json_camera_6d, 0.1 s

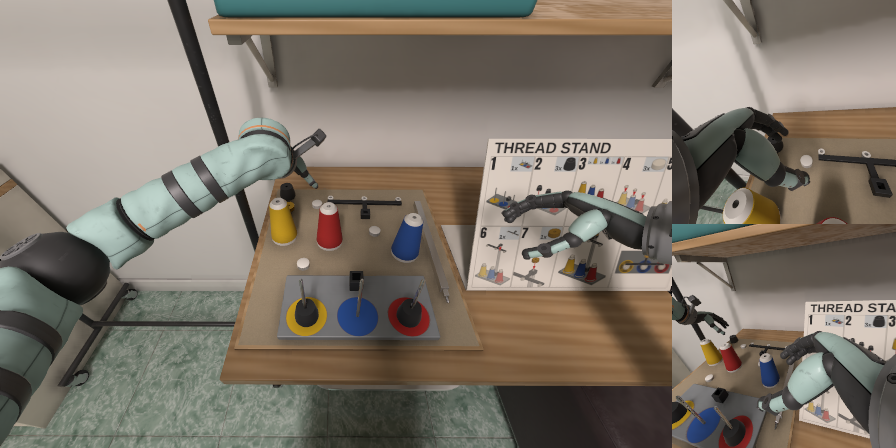R 257 11 367, -76 40 51, 11 -71 70, 60, tips 13 3 105, 18 75 105, 3 76 105. L -65 -108 594, 47 40 79, 50 62 -61, 56, tips 12 -5 104, 18 -73 105, 3 -74 106. Base. Head 0 31. Camera 1273, 0 -71 -71
{"right": {"position": [0.257, 0.011, 0.367], "rotation": [-0.640, -0.588, -0.495, 0.106, -0.706, 0.701], "gripper": 0.060, "thumb": [0.013, 0.003, 0.105], "index": [0.018, 0.075, 0.105], "middle": [0.003, 0.076, 0.105]}, "left": {"position": [-0.065, -0.108, 0.594], "rotation": [0.730, -0.679, -0.085, 0.501, 0.615, -0.609], "gripper": 0.056, "thumb": [0.012, -0.005, 0.104], "index": [0.018, -0.073, 0.105], "middle": [0.003, -0.074, 0.106]}, "base": [0.000, 0.000, 0.000], "head": [-0.001, 0.546]}

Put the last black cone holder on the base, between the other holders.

{"right": {"position": [0.257, 0.011, 0.367], "rotation": [-0.640, -0.587, -0.495, 0.106, -0.705, 0.701], "gripper": 0.060, "thumb": [0.013, 0.003, 0.104], "index": [0.018, 0.076, 0.106], "middle": [0.003, 0.076, 0.105]}, "left": {"position": [-0.095, -0.130, 0.630], "rotation": [0.708, -0.704, -0.061, 0.545, 0.599, -0.587], "gripper": 0.056, "thumb": [0.012, -0.004, 0.104], "index": [0.018, -0.073, 0.105], "middle": [0.003, -0.073, 0.106]}, "base": [0.000, 0.000, 0.000], "head": [-0.001, 0.546]}
